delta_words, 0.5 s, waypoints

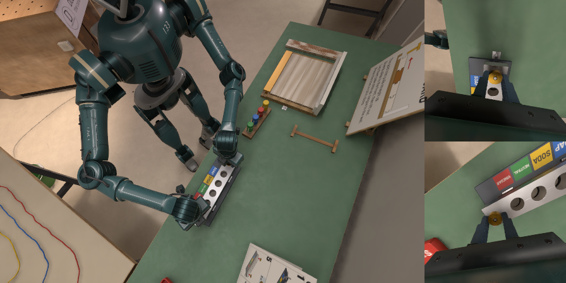R -149 766 52, -1 100 -1, 73 1 68, 29. L -27 766 258, 0 100 0, 79 0 -62, 28. Base. Camera 1663, -12 90 42, 99 13 0

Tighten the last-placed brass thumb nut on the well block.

R right 0 cw 50 close 9 L down 1 cw 51 close 6 B500500500
